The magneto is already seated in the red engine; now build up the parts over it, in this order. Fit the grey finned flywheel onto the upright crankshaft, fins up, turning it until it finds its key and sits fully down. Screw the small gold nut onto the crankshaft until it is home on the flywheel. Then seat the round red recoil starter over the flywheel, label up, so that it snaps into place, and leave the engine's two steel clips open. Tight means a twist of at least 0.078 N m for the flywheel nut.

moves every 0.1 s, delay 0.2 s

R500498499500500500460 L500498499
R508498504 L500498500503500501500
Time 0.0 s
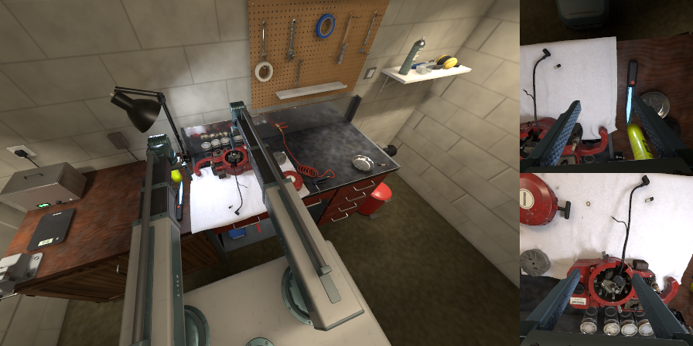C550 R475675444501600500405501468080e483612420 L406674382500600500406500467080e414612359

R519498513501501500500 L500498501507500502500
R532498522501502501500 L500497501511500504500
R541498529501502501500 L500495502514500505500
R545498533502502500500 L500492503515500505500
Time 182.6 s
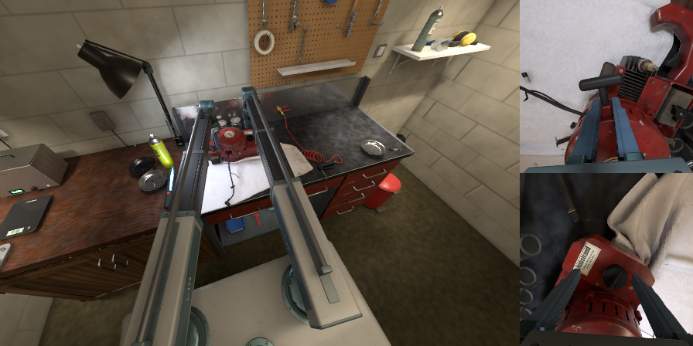C551 R486675481500600502556501417080e491611455 L438675446500600500441499581017e440611420

L489496486
L489496487
hold
hold
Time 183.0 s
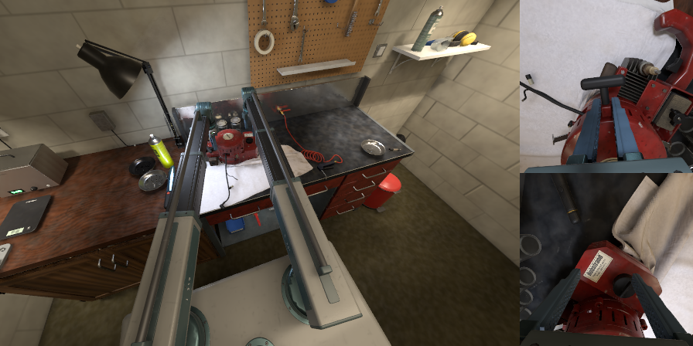C551 R486675481500600502556501417080e491612455 L436675443500600500441499581016e438612417

hold
hold
hold
L494496496499497502500
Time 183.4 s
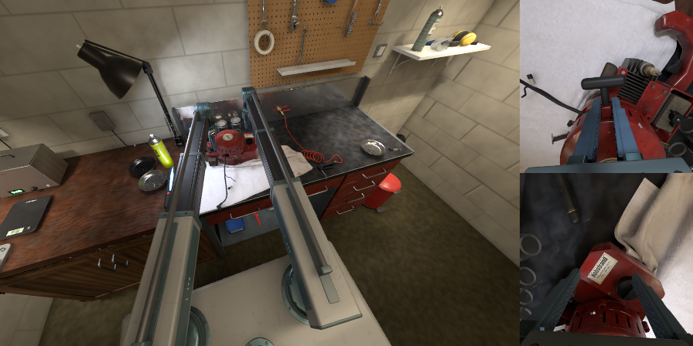C551 R486675481500600502556501417080e491611455 L436675442500600500442500581016e438611416

L495496498499493502500
L496496502499489501500
L496496505500486501500
L497497507501485501500
L498498510502486500500
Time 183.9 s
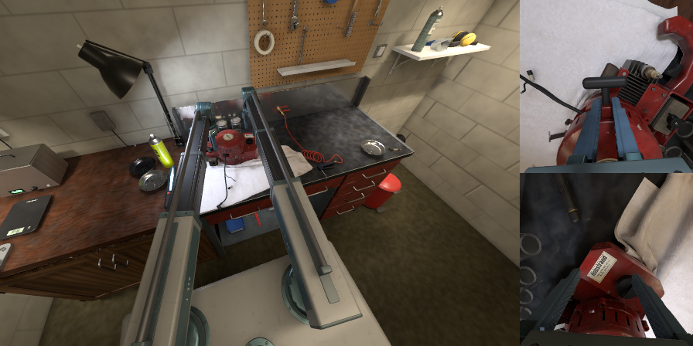C551 R486675482500600502556502417080e491612456 L436675443499600499436500577017e438612418

L499498513502491500500
L500499514
R500500500 L500499512
L500499510
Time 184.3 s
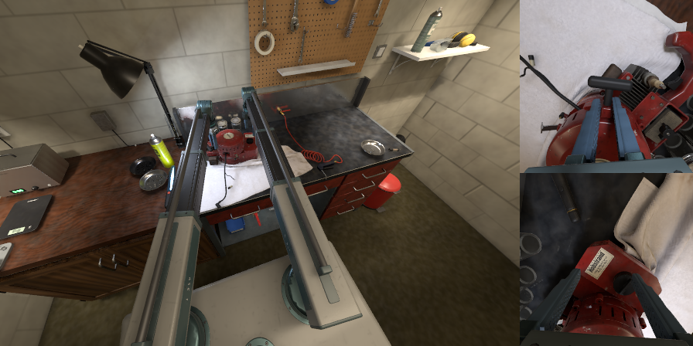C550 R487674482500600502556502417080e491612457 L436674447499600497424501565018e438612424

L500499508
hold
hold
L500499506
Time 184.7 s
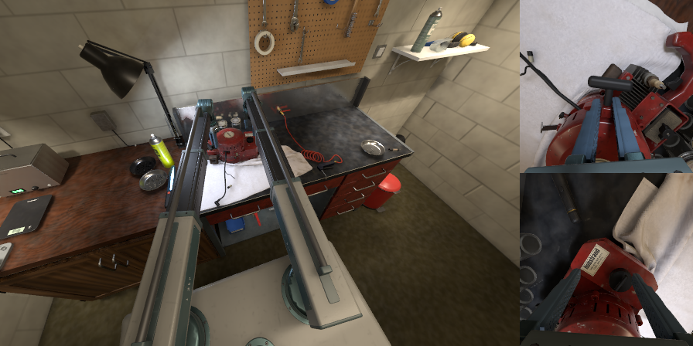C550 R487674482500600502556502417080e491612457 L436674448499600497424501565018e438612425

hold
hold
hold
R500498500 L500497506
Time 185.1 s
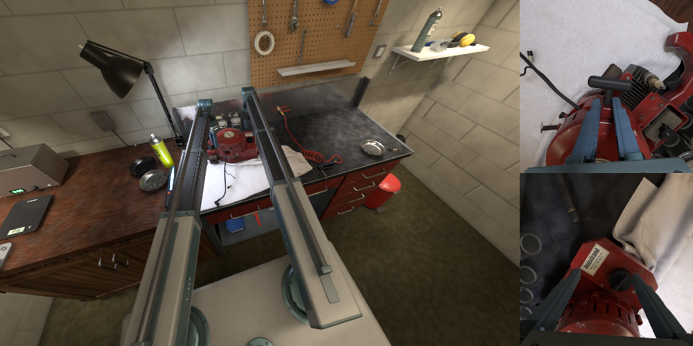C550 R486674482500600502556502417080e491612457 L436674448499600497424501565018e438612426

R500497500 L500496506
R500497500 L500496506
hold
hold
L500497503
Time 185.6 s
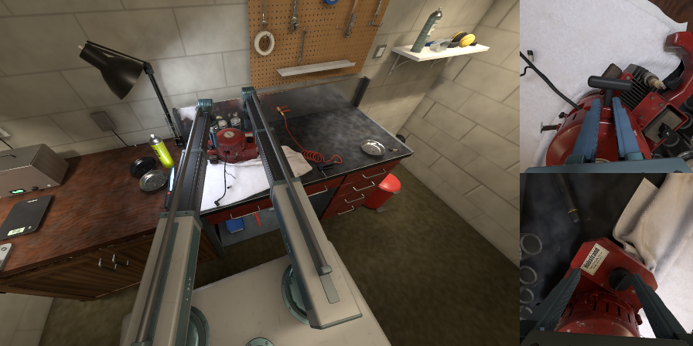C550 R486674482500600502556501417080e491612457 L436674448499600497424501565018e439612425

R501498499
hold
hold
R500498499 L501497503
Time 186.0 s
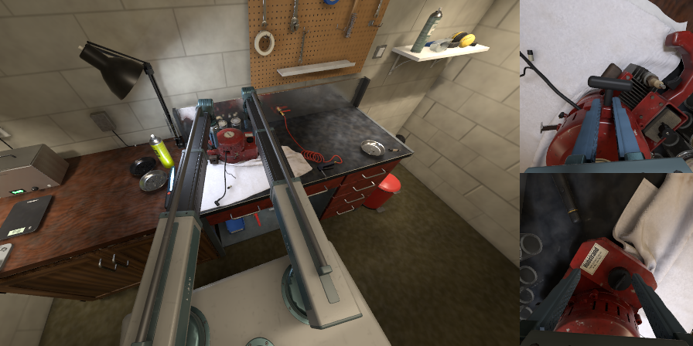C550 R487675482500600502556501417080e491612456 L436675448499600497424502565018e439612425

L502497503503498501500
L503497503
L505497503
L506497504502497501500
L508497504
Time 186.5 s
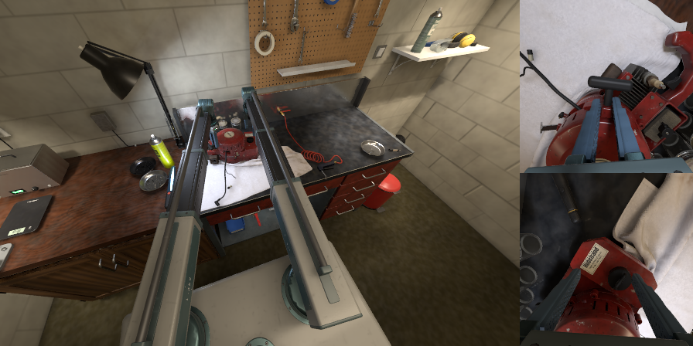C550 R487675482500600502556501417080e491612456 L437675448499600497424501565018e439612425

L509497504
R501498499 L509497504503498500500
hold
R500498499
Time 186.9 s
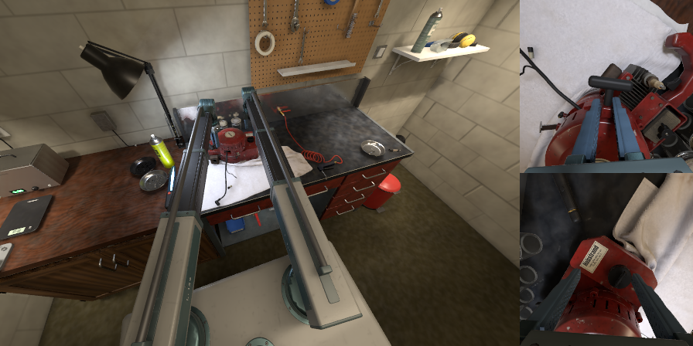C550 R487675482501600502556501417080e492612456 L438675449499600497422501563018e441612425

hold
L503497502
hold
hold
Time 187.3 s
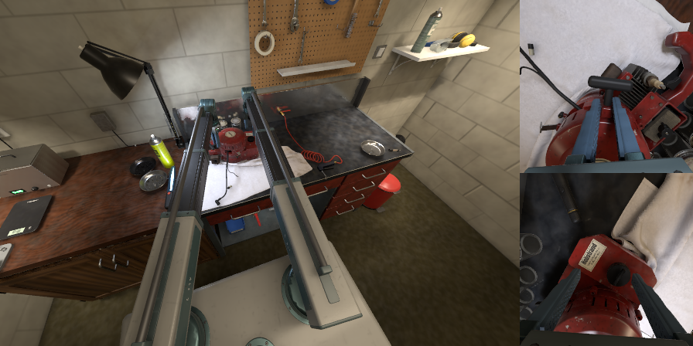C551 R487675482500600502556501417080e492612456 L439675449499600498422501562018e441612425

R501498499 L503497502502499500500
L504497503502497500500
L505497504502495500500
L506497505502493500500
L507497505502492501500
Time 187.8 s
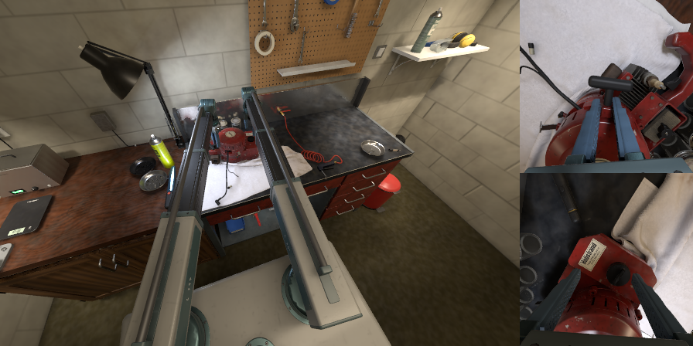C550 R487675482500600502556501417080e492611456 L439675449499600497420501560018e441611425

L508497506502492501500
L507497506502493500500
L504497505502494500500
hold
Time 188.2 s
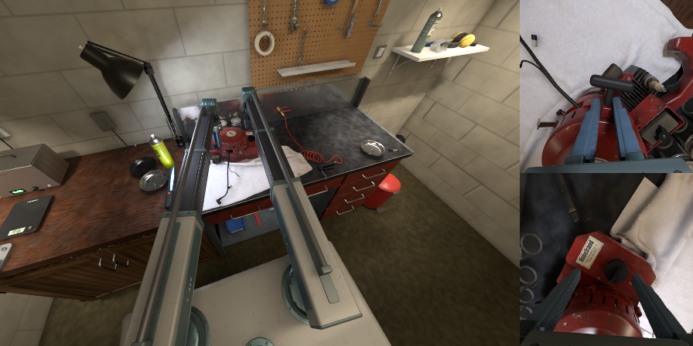C550 R487675482500600502556501417080e491612456 L440675450499600497416501555019e442612426

L502497504
R500498499
hold
hold
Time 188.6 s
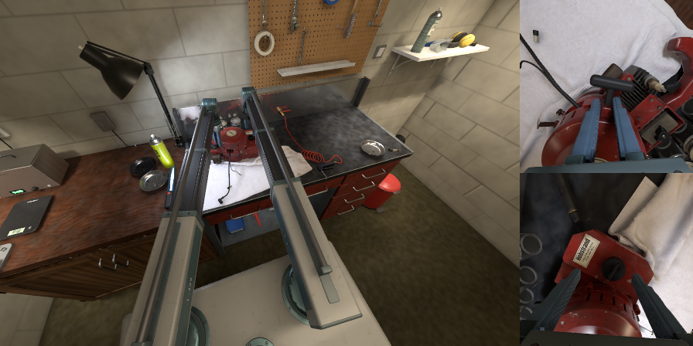C550 R487675482500600502556501417080e491612456 L441675450499600497415501552019e443612427

L499497500502501501517
L498498498502505501500
L498498497
hold
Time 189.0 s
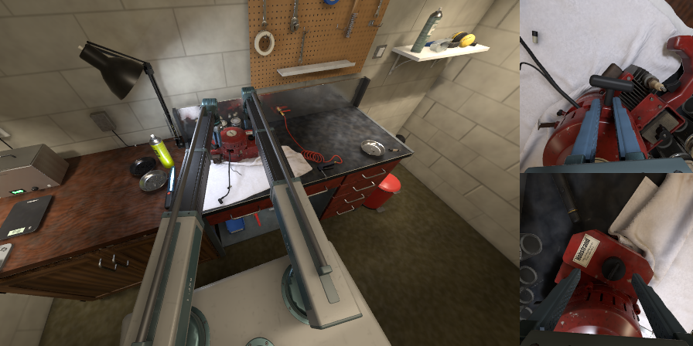C551 R487675482500600502556501417080e491612456 L441675450499600498416500555019e443612426

hold
hold
hold
hold
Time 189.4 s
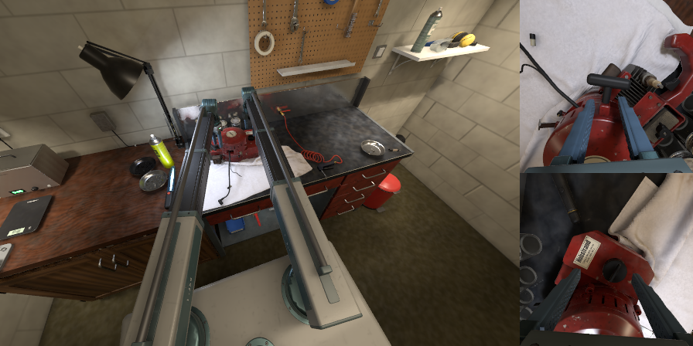C551 R487675482500600502556501417080e491612456 L440675449498600499417499556036e443612425

hold
L500497499
R500492499e499495501 L500492499e499495501
R500484499e499487501 L500484499e499487501
R500477499e499481501 L500478499e499481501
R499477499e499480501 L500477499e499480501
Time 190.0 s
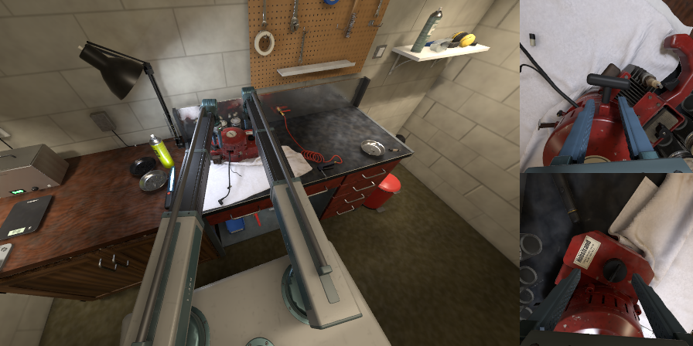C551 R487675482500600502556501417080e491611456 L440675449498600499417499556036e443611425

R499482499e499485500 L500483499e499485501
L500491499
hold
hold
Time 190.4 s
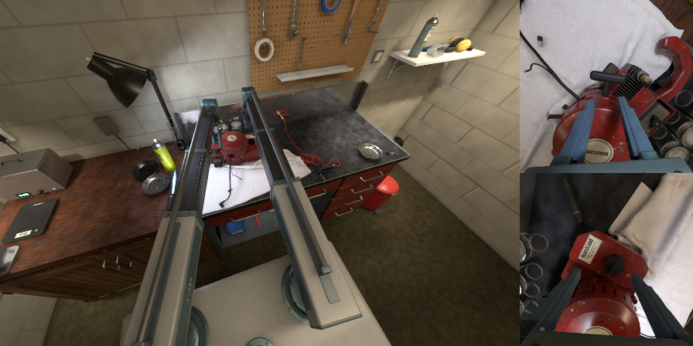C550 R486675482500600502556501417080e491612456 L440675449498600499417499556036e443612425

hold
hold
R510497489504504500460 L498498486500497500478
R522496478508509500460 L496498472500494499500
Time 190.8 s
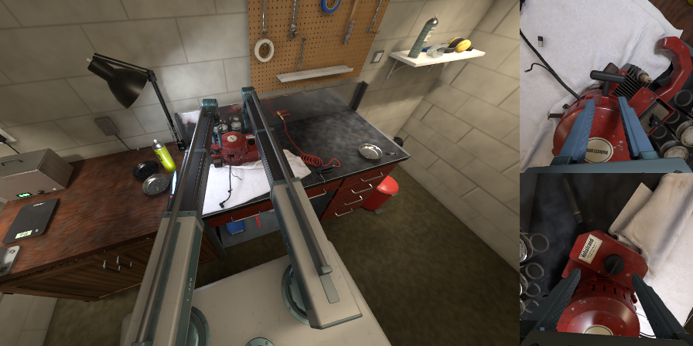C551 R486675482500600502556501417080e491611456 L440675449498600499417499556036e443611425

R532494467511513501460 L495497460501491499500
R537493463513516502500 L493497453501488500500
R538492462514516503460 L493497451500488500500
R539491462514516504460 L493498451500488500500
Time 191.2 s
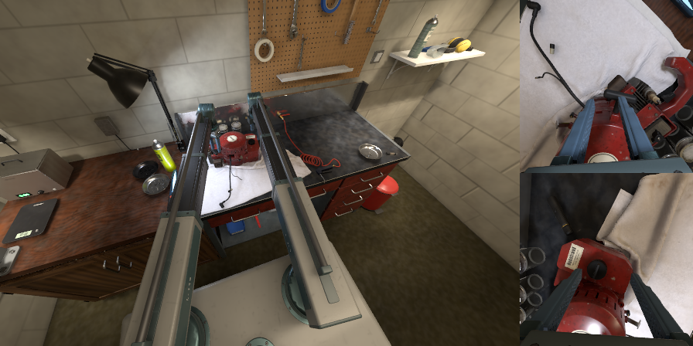C551 R499674470500598517540516410061e503612434 L438675434499600500410499544022e441612409

R539489462514516504467 L493498451500488500500
R539488462514516505500 L493498451500488500500
R539487461514516506500 L493498451500487500500
R540485461514516507500 L493498451501487499500
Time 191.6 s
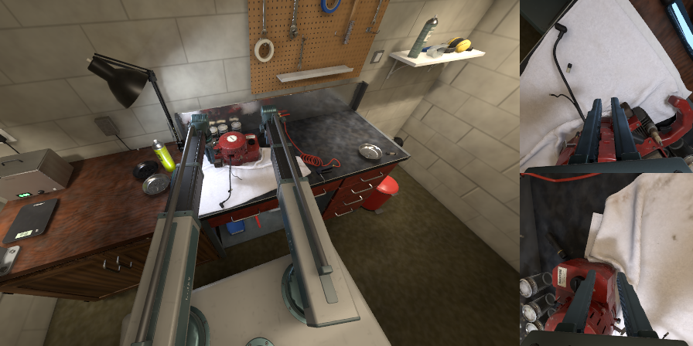C550 R514670456500594535519535408025e515612412 L436674415499600500405499530014e439612393

R539484461514515507500 L493498451501488499500
R537483463513513508500 L494498452500488500500
R531485469511511507500 L495498461499490500500
R523489478508508505500 L496498472500493500500
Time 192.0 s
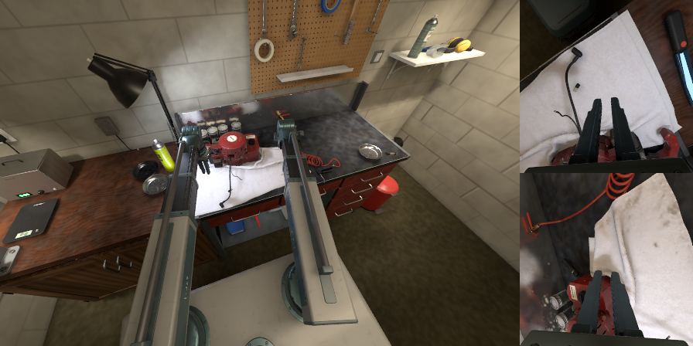C550 R533664437501583556490556418014e533612377 L433674392500600501400500508014e436612367

R511494489504504502500 L497499486500497500500
hold
R500499499500500500500
hold
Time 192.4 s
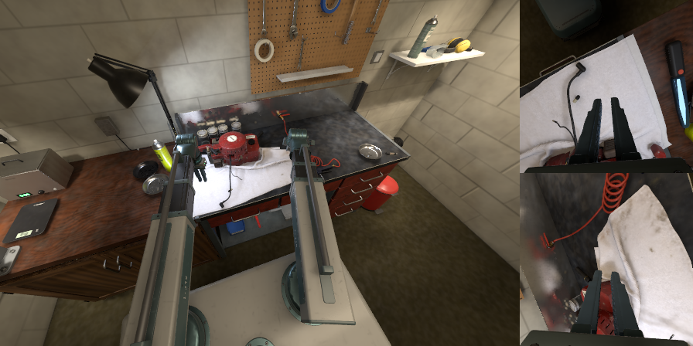C550 R539661431501579562481561423014e538612368 L432674385500600501400500502014e435612360

hold
hold
hold
L512499501
L526498503500501500500
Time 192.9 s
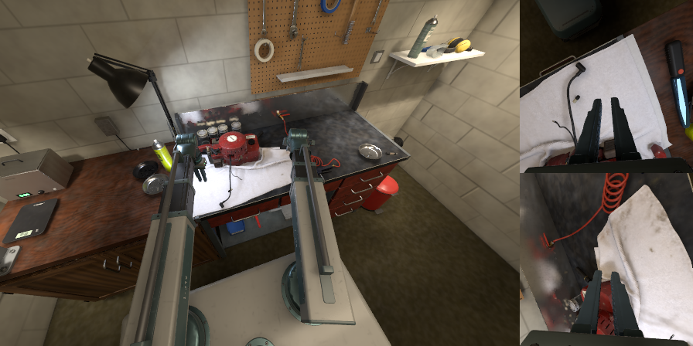C550 R539661431501579562482561423014e538612368 L432674385500600500400500502014e435612360

L537498505500503500500
L544498506500503500500
L547499506500503500500
L547498507500503499500
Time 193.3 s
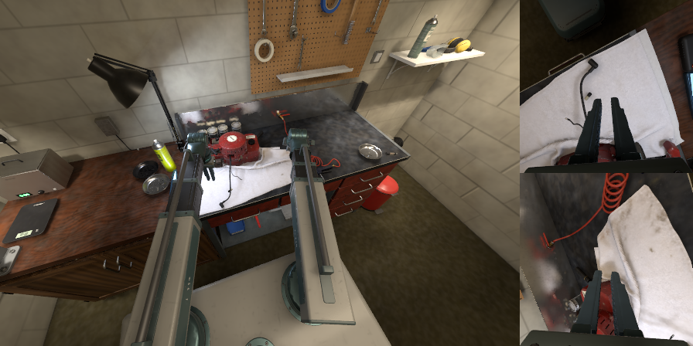C550 R539661431501579562482561423014e538612368 L446674387500600500400500505014e448612362

L547498507500503499500
L545499507500503500500
L537498505500503500500
L526498503
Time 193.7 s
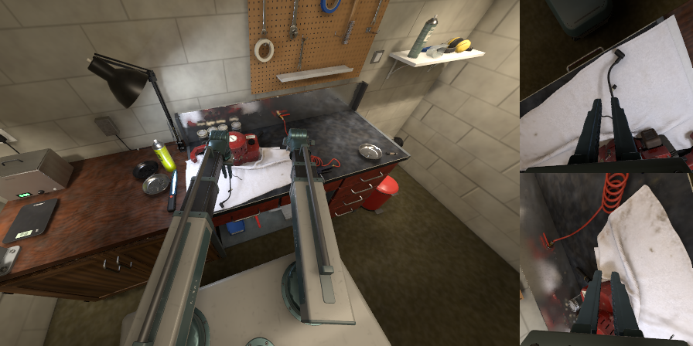C550 R539661431501579562482561423014e537612368 L467674391500600500400500510014e465612366

L513498501
hold
L500498498
hold
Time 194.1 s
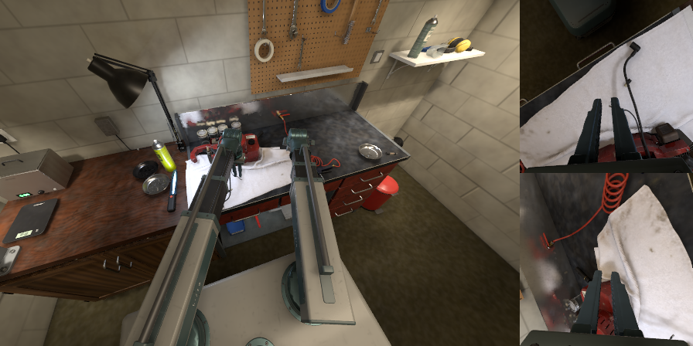C550 R539661431501579562482561423014e537612368 L474674392500600500401500511014e471612368

L500499499
R500501499e500503500 L500502499e499503500
R500507499e500509500 L499507499e499509499
R500513499e499515500 L499514498e499515499
R499519498e499519501 L500519499e500519499
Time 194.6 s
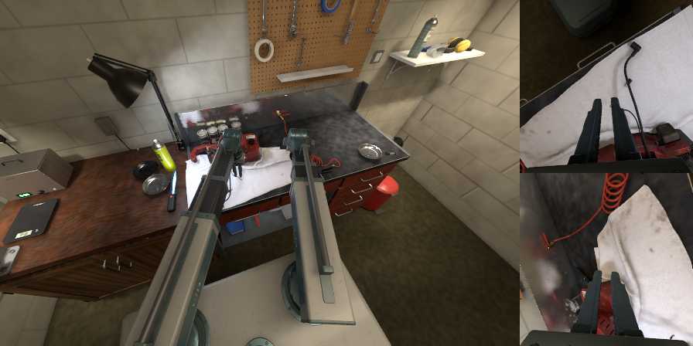C550 R539661431501579562482561423014e538612368 L474674392500600500401500511014e471612368

R499524498e499522502 L500524499e500522500
R500526499e500522504 L500527499e500522499
R500525499e500522503 L500527498e499522499
R500525499e500522502 L500527498e499522499
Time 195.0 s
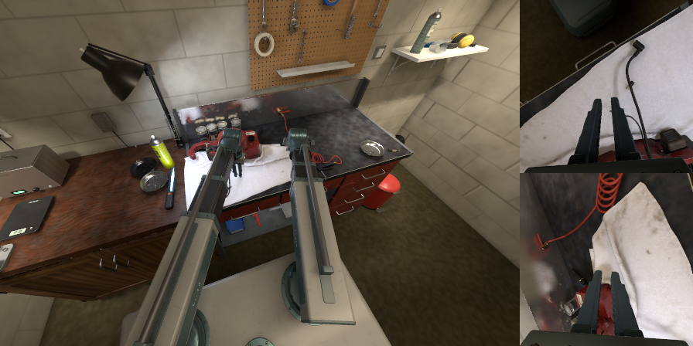C550 R539661431501579561482560422014e537613369 L474674392500600500401500511014e471613368

R500524498e500522501 L500526499e499522500
R500524498e500521501 L499527499e499521500
R499523499e499522500 L499526499e499522499
R499524499e499522501 L500527498e500522499
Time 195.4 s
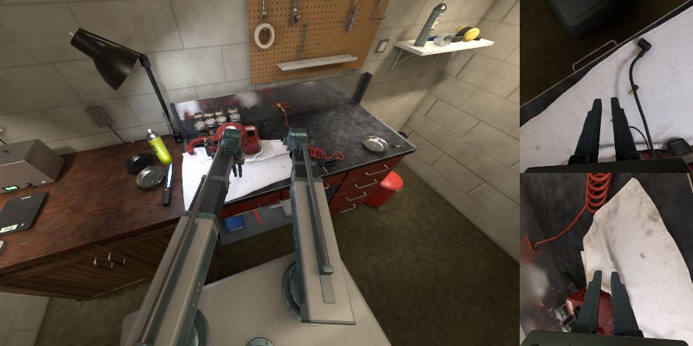C550 R539662431501580560482559422014e538612369 L474674392500600500401500511014e471612368

R500524499e500522501 L500527499e500522499
R500524498e500522501 L500527499e500522500
R500523498e500521500 L500526499e499521500
R500523499e500521500 L500526498e499521499
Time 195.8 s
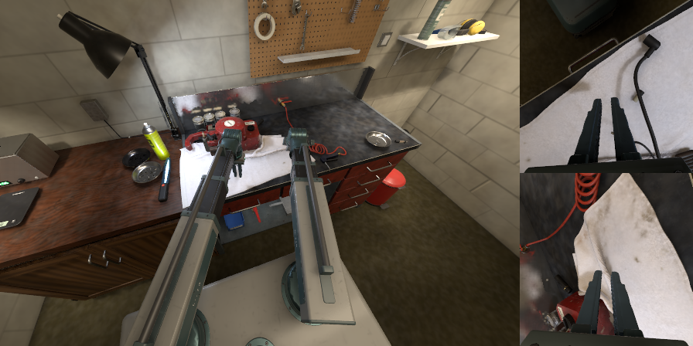C550 R539662431501580560482559422014e538613369 L474674392500600500401500511014e471613368

R500521499e500522499 L500524499e499522499
R499515499e499520497 L500518499e499520500
R499508498e499512497 L499510499e499512499
hold
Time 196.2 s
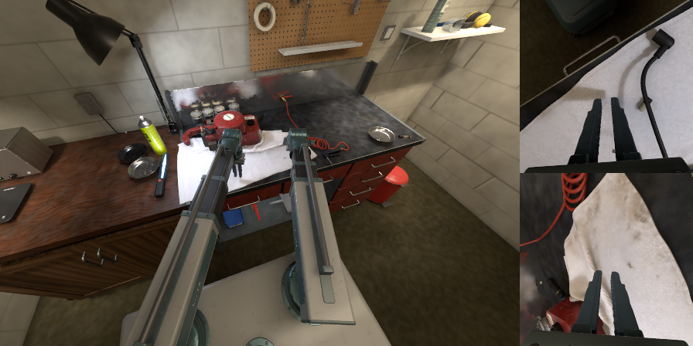C550 R539661431501579561482560422014e537612368 L474674392500600500401500511014e471612368

R500498499
hold
hold
hold
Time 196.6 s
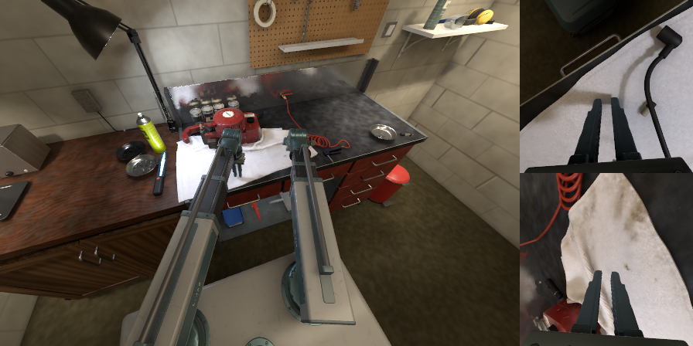C550 R539661431501579562482561423014e537612368 L474674392500600500401500511014e471612368

L500499499
R500500498 L500500499
R500501499 L500501498
R500502499 L500502498
R500502499 L500503499
R500502498 L500503499
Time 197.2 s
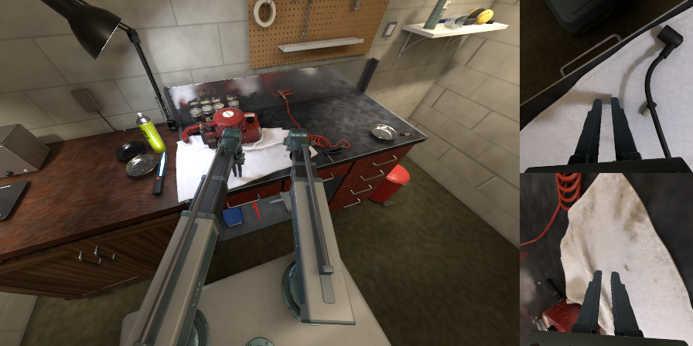C550 R539661431501579562482561423014e538612368 L474674392500600500401500511014e471612368

R499502499 L500502499
R499502499 L500502499
R500502499 L500502499
hold
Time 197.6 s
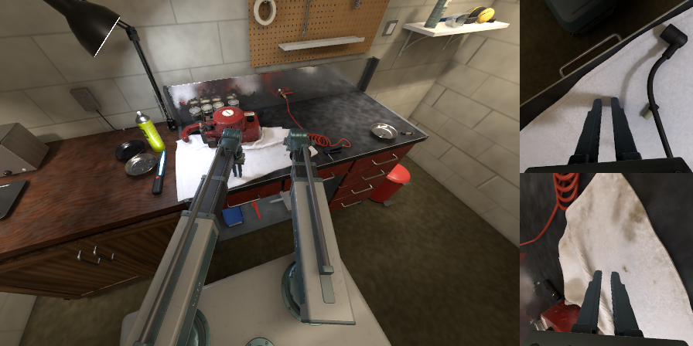C550 R539661431501579562482561423014e537612368 L474674392500600500401500511014e471612368

hold
hold
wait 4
L499499497
L497499495
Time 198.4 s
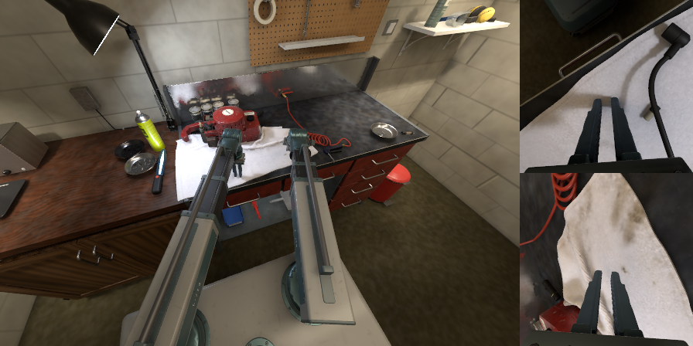C550 R539661432501579562482561423014e538612368 L474674392500600500401500511014e471612368

L495499494
L494499493
L494499492
L494499491
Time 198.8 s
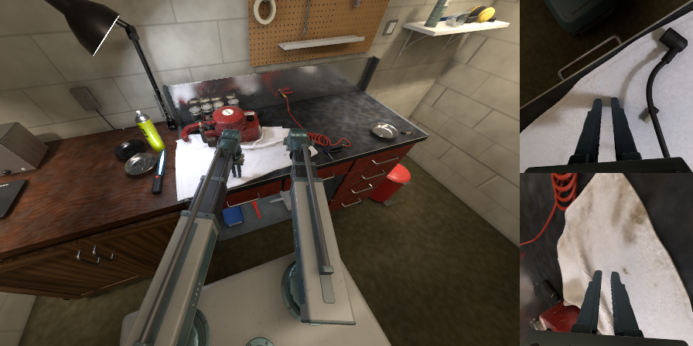C550 R539661431501579562482561423014e537612368 L473674390500600500401500511014e469612366

L494499491
L494499492
L494499492
L494499492
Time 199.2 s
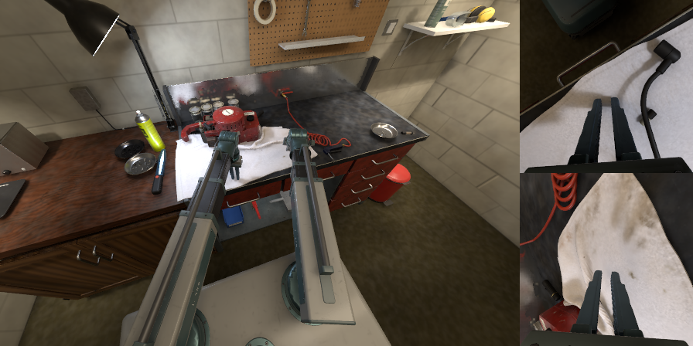C550 R539661432501579562482561423014e537612368 L471674388500600500401500511014e468612363

L495499493
L496499494
hold
hold
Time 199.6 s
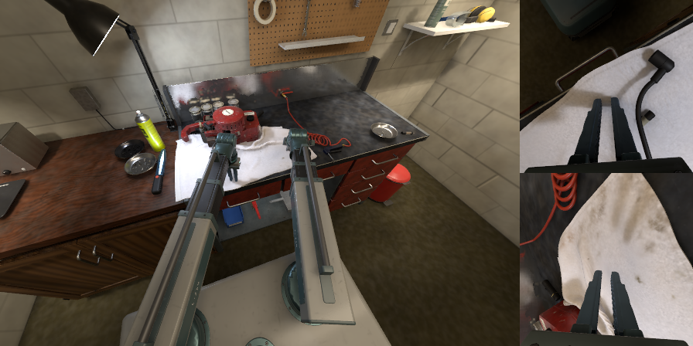C550 R539661432501579562482561423014e537612368 L469674385500600500401500511014e466612360

hold
hold
hold
R499497499 L499497498
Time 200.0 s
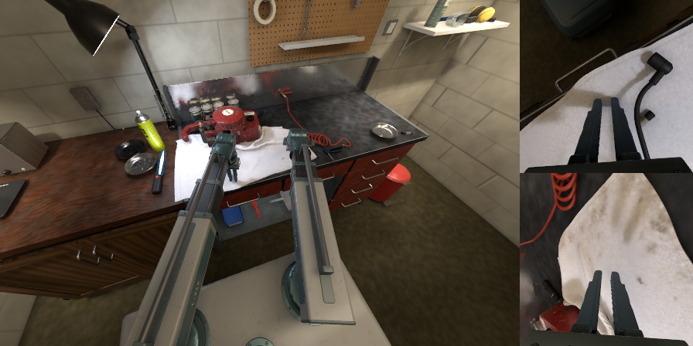C550 R539661432501579562482561423014e537612368 L469674385500600500401500511014e466612360

R499493499e500494500 L499493498e500494500
R500487499e500488500 L499487498e500488500
R500481499e500482500 L499481499e500482500
R500475499e500480498 L499476499e500480501
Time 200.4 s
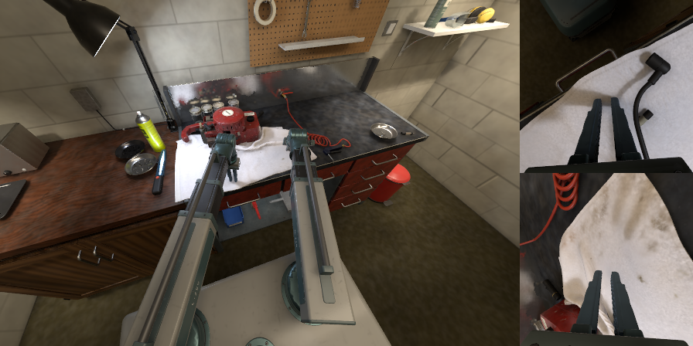C550 R539661431501579562482561423014e538612368 L469674385500600500401500511014e466612360

R500471499e500478496 L500471499e500478500
R500470498e500478496 L500470499e500478500
R500471498e500478497 L500470499e500478500
R500473499e500478499 L500471499e500478500
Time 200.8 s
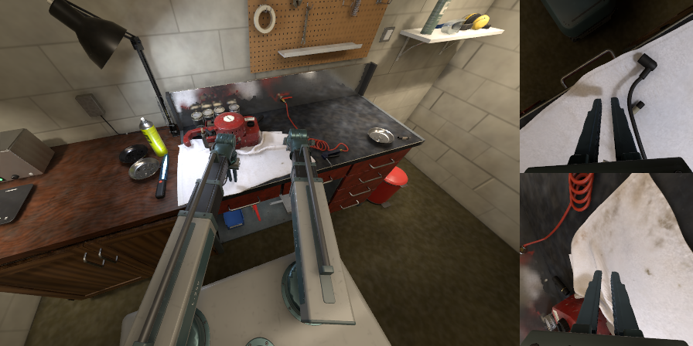C550 R539660431501578563482562424014e538612367 L469674385500600500401500511014e466612360

R500473499e500478500 L500470499e500478500
R499473499e500479500 L500471499e500479500
R499472499e500479499 L500470498e500479500
R500473499e500478500 L499471498e500478500
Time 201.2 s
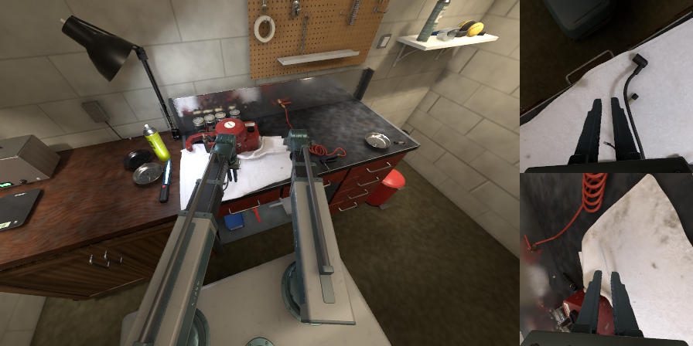C550 R539660431501577563482562424014e538613367 L469674385500600500401500511014e466613360

R500473499e500478500 L499470499e500478500
R500473499e500478499 L500470499e500478501
R500473498e500478499 L500470499e500478500
R500473498e500479499 L500471499e500479500
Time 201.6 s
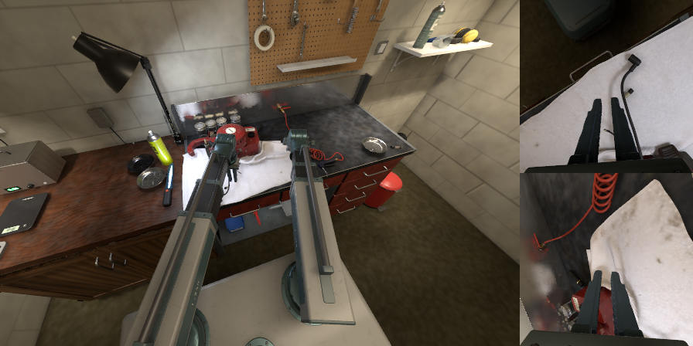C550 R539660432501577563482562424014e538613367 L469674385500600500401500511014e466613360

R499475499e500478501 L500472499e500478500
R499479499e500478504 L500476498e500478500
R500485499e500484503 L500483498e500484500
Re500494501 L500492499
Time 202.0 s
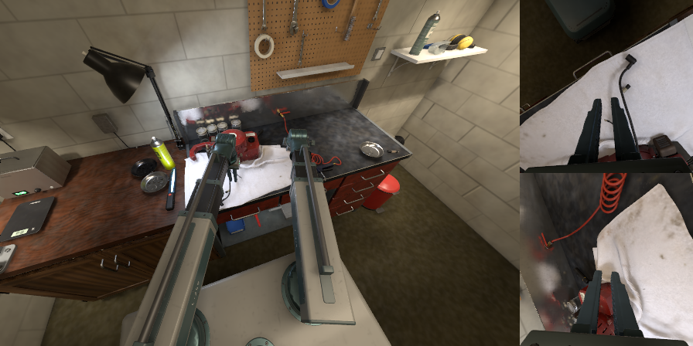C550 R539661432501578562482561423014e537612368 L469674385500600500401500511014e466612360

R500498498
hold
hold
R506502496498502501536 L487499493500497500536
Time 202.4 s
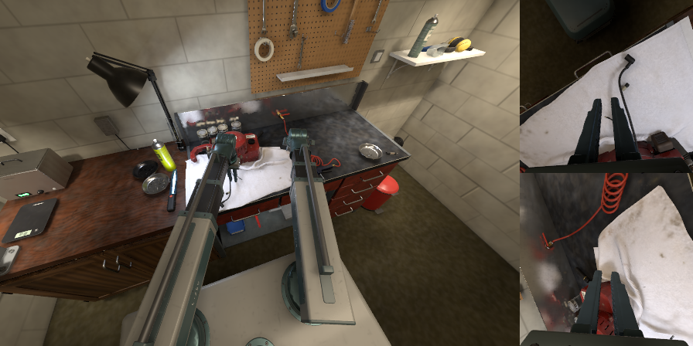C550 R539661431501579562482561423014e538612368 L469674385500600500401500511014e466612360

R513506492495505503500 L473499487500494500500
R518508489492508504500 L460499481500492500500
R521510487491509504500 L454499478500490500500
R524510487490510504500 L451499477501489500500
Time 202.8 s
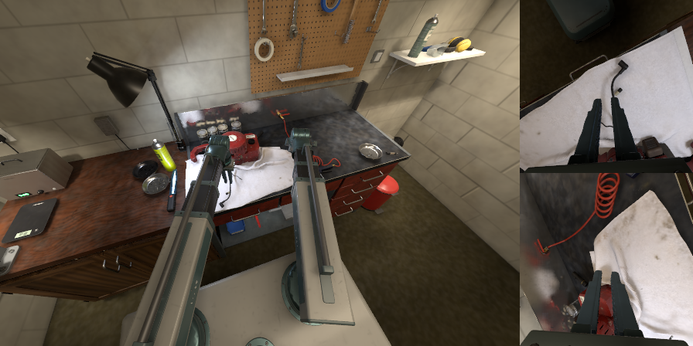C550 R543663429502582557476556421015e540612369 L461674381500600500400500505021e461612358

R525509487490510504500 L450499477501489500500
R525508487490511503500 L451499477500489501500
R523508487491511503500 L453499478500489501500
R519505489492508502500 L461499482500491500500
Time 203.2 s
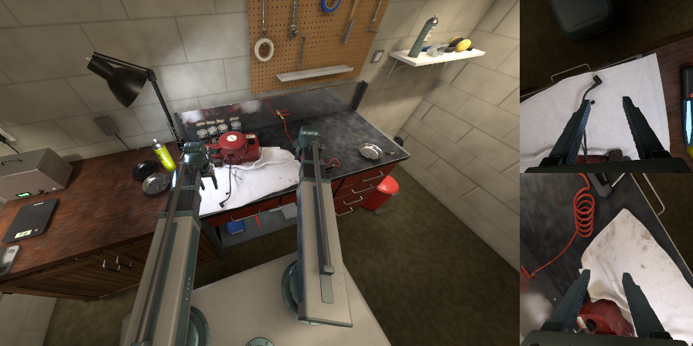C550 R554668424504590544461542418050e547612372 L440674372501600500401501489050e444612348

R513503492494506501500 L472499487500494500500
R507501495 L486499493
L496499497
R500498499500500500500
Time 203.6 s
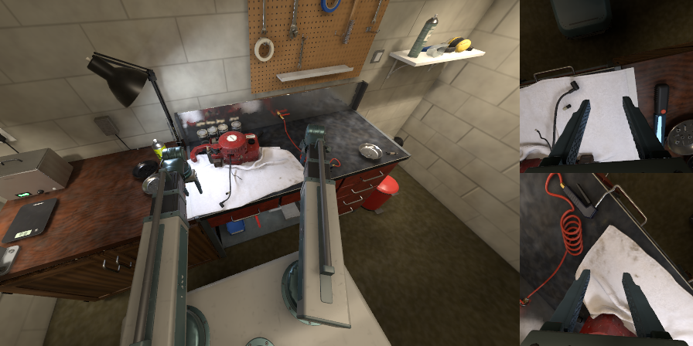C550 R561671421506594534450532420050e553611375 L425674365501600500403501477050e431611341

hold
hold
hold
hold
